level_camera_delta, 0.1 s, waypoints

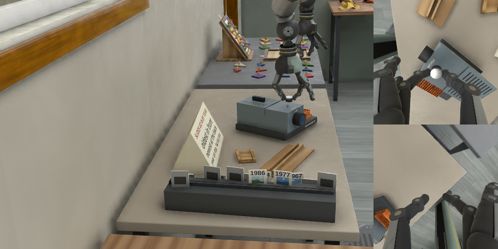R 487 511 2257, 0 100 0, 83 0 56, 27, tips 0 -23 145, 23 99 132, 0 21 147, -23 103 129. L 330 552 1776, 4 100 -1, -99 4 15, 19, tips 0 20 145, 23 -77 145, 0 -17 146, -23 -78 145. Base. Camera 702, -2 34 94, 100 6 0

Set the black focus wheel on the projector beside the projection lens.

R499499499500500500501t500500500i500502498m500501500r500500500 L496506512500505501486t500489496i500500500m500516494r500500500 B501500500
